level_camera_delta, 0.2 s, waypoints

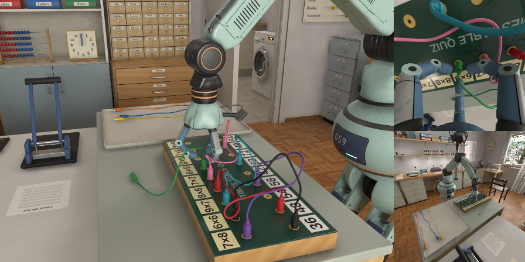R 16 367 745, 0 100 0, -50 0 -86, 29, tips 0 -22 133, 20 11 133, -19 11 133. Base. Camera 436, 0 37 93, 100 0 0

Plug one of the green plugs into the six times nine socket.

R500473500500500500499t500500500i500501500m499500500
